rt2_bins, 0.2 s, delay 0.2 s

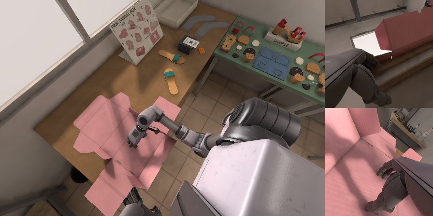R 350 -35 837, 0 1 -100, 15 99 1, 73, tips 17 3 124, 24 90 126, 5 91 125, -15 92 122, -37 92 108. L 231 217 761, 86 -42 -30, -27 13 -96, 73, tips 15 -2 125, 24 -90 125, 5 -90 125, -15 -90 122, -36 -85 110. Base. Camera 192 -47 1591, 20 -30 -93, -83 -56 0

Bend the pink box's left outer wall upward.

0 128 128 128 128 128 128 62 128 128 128 128 128 128 128 128 128 128 128 128 128 128 128 134 133 152 135 138 90 132 129 113 127 127 135 128 128 133 128 128 128 128 128 128 128 128 128 128
